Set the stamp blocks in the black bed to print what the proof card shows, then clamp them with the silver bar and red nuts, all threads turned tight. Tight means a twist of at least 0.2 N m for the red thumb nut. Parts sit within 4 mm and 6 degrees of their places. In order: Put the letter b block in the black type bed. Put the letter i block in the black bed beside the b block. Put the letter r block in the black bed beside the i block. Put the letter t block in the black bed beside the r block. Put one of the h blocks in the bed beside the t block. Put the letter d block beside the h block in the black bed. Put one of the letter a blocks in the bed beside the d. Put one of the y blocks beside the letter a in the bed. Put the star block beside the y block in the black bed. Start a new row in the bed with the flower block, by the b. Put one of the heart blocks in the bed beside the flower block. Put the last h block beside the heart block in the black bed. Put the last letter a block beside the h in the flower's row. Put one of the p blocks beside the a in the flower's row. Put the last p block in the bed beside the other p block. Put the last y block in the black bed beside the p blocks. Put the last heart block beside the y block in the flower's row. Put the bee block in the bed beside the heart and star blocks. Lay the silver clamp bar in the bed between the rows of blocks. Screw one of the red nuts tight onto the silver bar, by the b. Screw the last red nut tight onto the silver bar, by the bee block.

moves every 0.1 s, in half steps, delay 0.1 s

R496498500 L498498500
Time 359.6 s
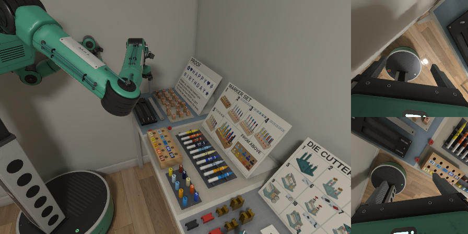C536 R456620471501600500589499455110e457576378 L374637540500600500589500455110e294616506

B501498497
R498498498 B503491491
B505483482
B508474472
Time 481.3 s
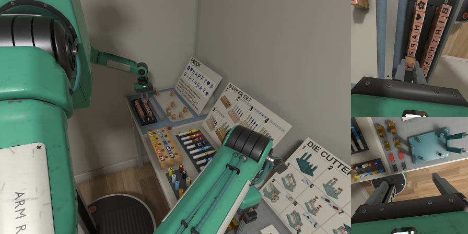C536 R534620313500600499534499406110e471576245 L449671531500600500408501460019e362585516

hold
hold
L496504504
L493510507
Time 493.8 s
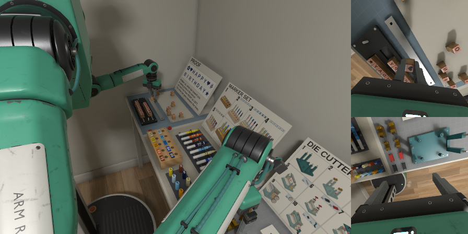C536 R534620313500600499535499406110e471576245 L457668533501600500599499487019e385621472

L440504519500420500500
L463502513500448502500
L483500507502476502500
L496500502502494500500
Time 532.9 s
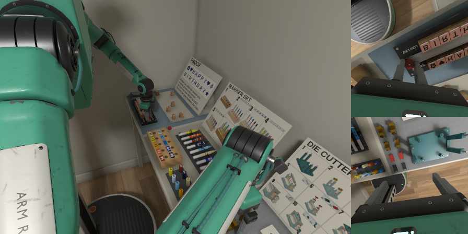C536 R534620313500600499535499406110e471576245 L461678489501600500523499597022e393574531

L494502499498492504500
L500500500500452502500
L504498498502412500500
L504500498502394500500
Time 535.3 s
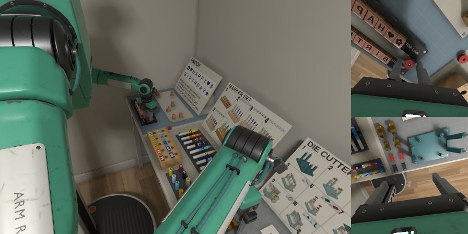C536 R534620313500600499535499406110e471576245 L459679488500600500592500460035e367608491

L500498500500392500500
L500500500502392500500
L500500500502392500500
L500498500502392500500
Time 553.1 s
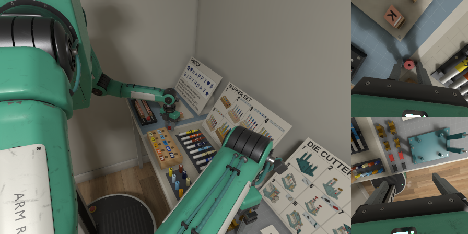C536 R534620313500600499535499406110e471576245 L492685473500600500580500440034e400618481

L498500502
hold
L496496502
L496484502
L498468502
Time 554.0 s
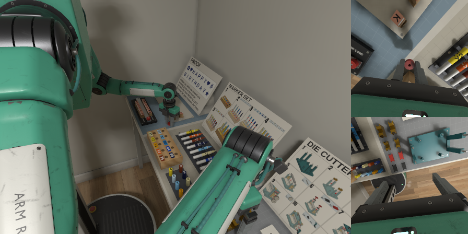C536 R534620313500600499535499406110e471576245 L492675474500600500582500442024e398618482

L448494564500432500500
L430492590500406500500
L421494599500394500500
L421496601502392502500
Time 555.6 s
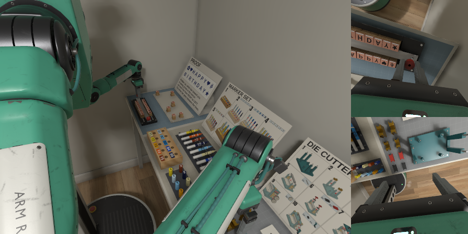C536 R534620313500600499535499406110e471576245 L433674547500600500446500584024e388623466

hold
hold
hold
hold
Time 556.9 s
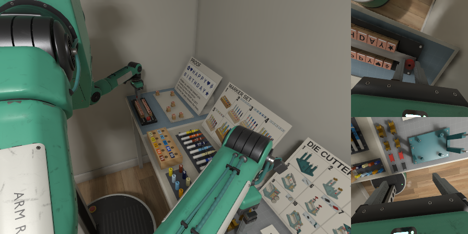C536 R534620313500600499535499406110e471576245 L433678547500600500444500583024e389623466

hold
L498502500
L498504500
L498506500
L500506500500508500500
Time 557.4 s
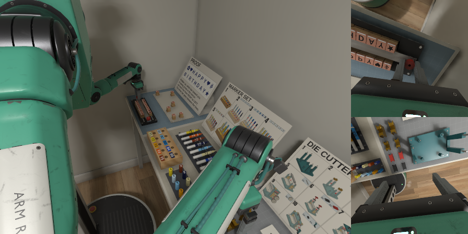C536 R534620313500600499535499406110e471576245 L433679547500600500444500583024e389623466

L500502500500546500500
L500504498500588500500e442482537
L500504498500606500500
L500504498498610500500
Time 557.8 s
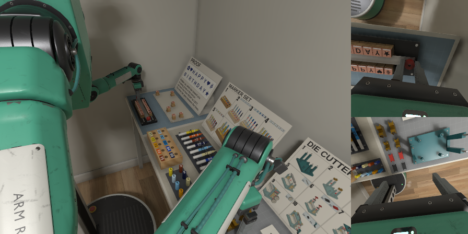C536 R534620313500600499535499406110e471576245 L433679548500600500486500599024e379619472

L500504498498610500500
L500504498500610500500e445464555
L500506498500610500500
L500506498498610500500
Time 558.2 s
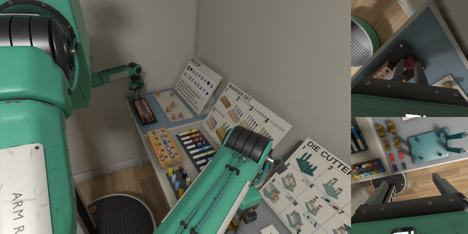C536 R534620313500600499535499406110e471576245 L433679548500600500564500576024e367612484

L500506498498610500500
L500506498498610500500
L500506498500610500500
L500506498500610500500
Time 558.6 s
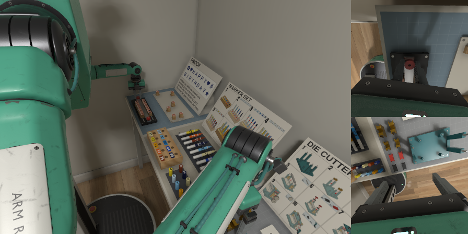C536 R534620313500600499535499406110e471576245 L433679548500600500599500514024e361605493

L500506498498608500500
L500506498498610500500
L500508498498610500500
L502508498498610500500
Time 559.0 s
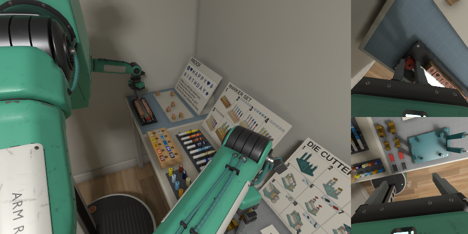C536 R534620313500600499535499406110e471576245 L433678548500600501577501436024e357594504

L502508498498608498500
L500506498498608498500
L500506496498610498500
L500506496498610500500
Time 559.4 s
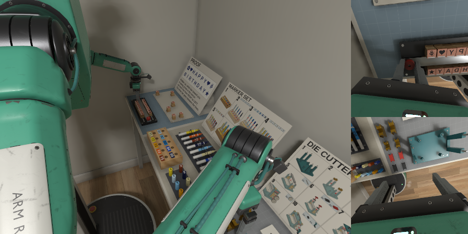C536 R534620313500600499535499406110e471576245 L434678549500600500504500400023e357584514

L500506496498610500500
L498504498498610498500
L498504498498608498500
L498504498498610500500
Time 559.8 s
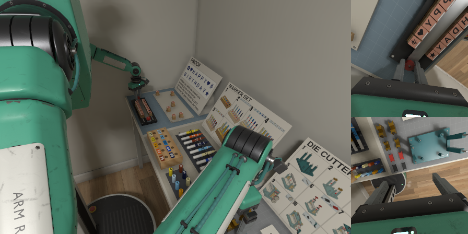C536 R534620313500600499534499406110e471576245 L434679549500600500421500438022e360574522

L498504498498610500500
L498504500498610498500
L498504500498610498500
L498504500498610500500
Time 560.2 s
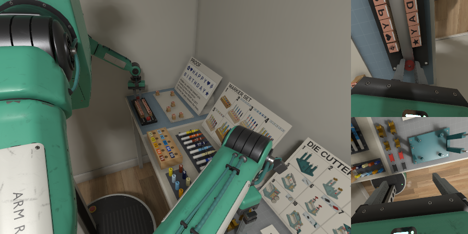C536 R534620313500600499535499406110e471576245 L434679549500600500400500507022e362570526

L498504500498610498500
L498504500498602498500
L498504500498564500500
L498504500498522500500
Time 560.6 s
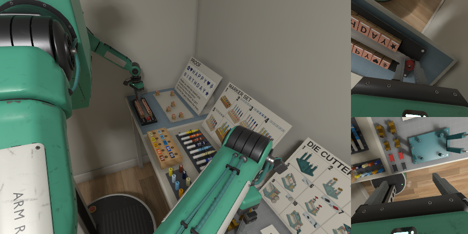C536 R534620313500600499535499406110e471576245 L434679549500600500436500577022e364566529

hold
hold
L498498500500500500513
L498494500500492500500
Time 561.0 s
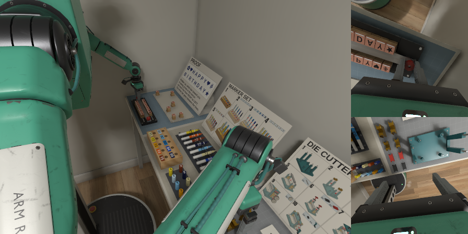C536 R534620313500600499535499406110e471576245 L434679549500600500444500583022e364565529

L500494500500454500500e493510493
L500496498500412500500
L498498496502394500500
L500498500502392500500
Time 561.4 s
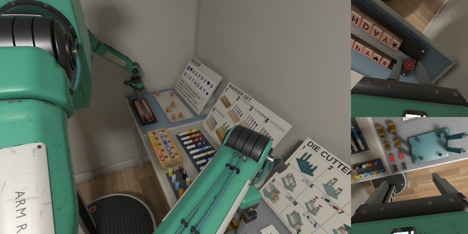C536 R534620313500600499535499406110e471576245 L434678549500600499419500559035e363567528

L500500498502392502500
L500500500502392502500
L498500498502392500500e486528477
L498498498502390500500
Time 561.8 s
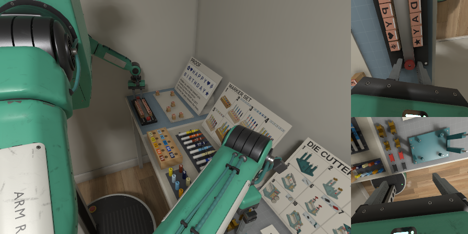C536 R534620313500600499535499406110e471576245 L434678549500600500402500480035e361571525

L498498498500390500500
L500498500500390500500
L498500498502392502500
L500500498502392502500
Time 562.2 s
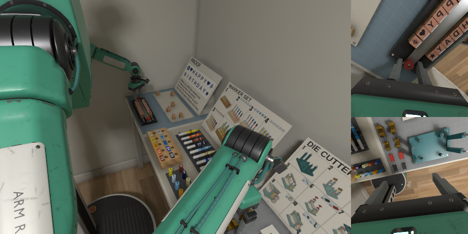C536 R534620313500600499535499406110e471576245 L434678549501600500459500409035e358579518

L500498498502392500500e493544463
L498498500502392500500
L498500498500392500500
L500498498500390500500
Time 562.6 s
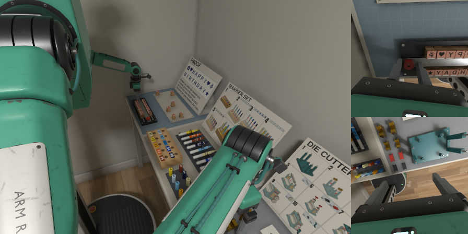C536 R534620313500600499535499406110e471576245 L434678549500600500540500408035e356588510

L500498500502392502500
L500498500502392502500
L498500498500392500500
L498500498502392500500
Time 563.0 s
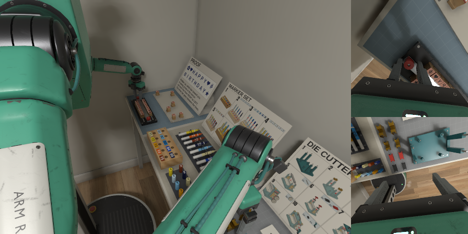C536 R534620313500600499535499406110e471576245 L434678548500600500591500459035e357596503

L500498500502392500500
L500498500502392500500
L498498500500390500500
L500498500500390500500
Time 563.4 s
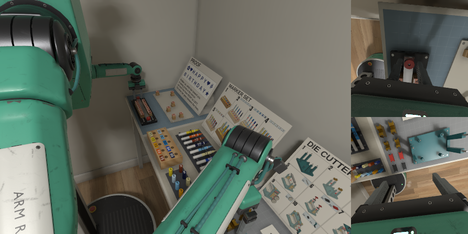C536 R534620313500600499535499406110e471576245 L433679548500600500587500550035e364609488

L500498500502392500500
L500498500502392500500
L498498500502392500500e553534450
L498498500502392502500
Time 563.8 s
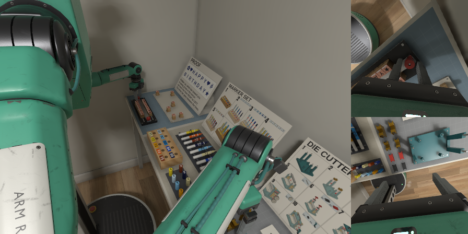C536 R534620313500600499535499406110e471576245 L433679548500600499531500595035e372616479

L500498502500392500500e562526455
L500498502500398500500
L498500500502438500500
L498500500502480500465
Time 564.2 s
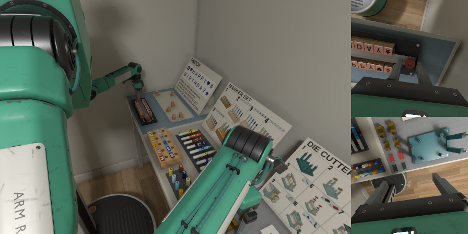C536 R534620313500600499535499406110e471576245 L434679547500600499447501585035e386622467

hold
hold
hold
L500500498500508500500
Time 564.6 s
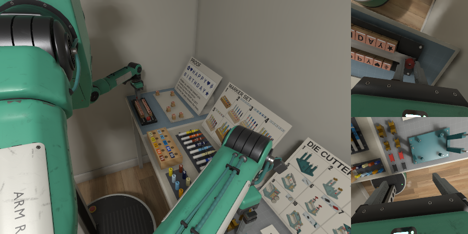C536 R534620313500600499535499406110e471576245 L433679547500600500444500583022e386622467

L500500498500548500500
L500500498498590500500e444480543
L500500498498606502500
L500500498500608500500
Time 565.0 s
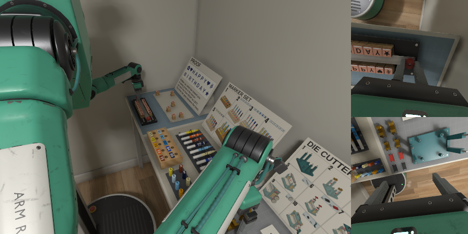C536 R534620313500600499535499406110e471576245 L433679548500600500477500597022e380620471

L500502498498608500500e445466553
L500502498498608500500
L500502498500610500500
L500502498500610500500
